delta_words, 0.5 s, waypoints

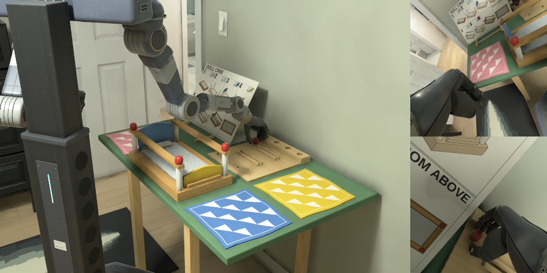R 215 752 1718, 11 99 8, 80 -13 59, 34, tips 15 22 124, 21 71 125, 4 71 125, -13 72 122, -28 75 110. L -504 582 1585, 0 100 0, -66 0 -75, 0, tips 13 -42 123, 22 -49 125, 3 -50 125, -13 -51 121, -28 -53 109. Base. Camera 783, 0 40 92, 100 0 0

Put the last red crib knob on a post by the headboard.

R left 2 down 2 near 1 tipnear 2 cw 2 tipleft 3 close 17t500509500i500491500m500492500r500491500l500492499 L right 0 tipaway 0 open 1t501497500i500498500m500501500r500499500l500500500 B500500500
